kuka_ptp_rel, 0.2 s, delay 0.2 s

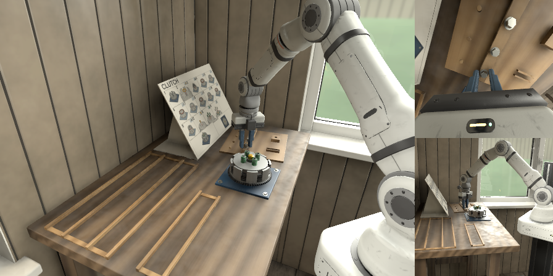R joints 88 42 91 0 46 11, 85 -592 36, 0 -1 -100, -99 16 0, 23. Torso joints 504. Base. Camera 540 220 507, -31 -84 -44, -94 34 1

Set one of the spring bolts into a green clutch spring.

GRIP(0.0)
